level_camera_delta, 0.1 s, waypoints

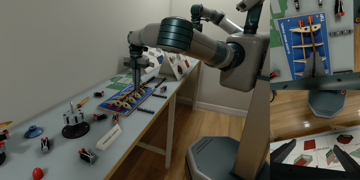R 436 245 1346, 0 100 0, -75 0 -66, 128. L 1 370 885, 0 100 0, 88 0 -48, 4. Base. Camera 433, -1 40 92, 100 2 0

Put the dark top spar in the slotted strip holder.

R500500500500500500500 L500494500500501499496 B500500500
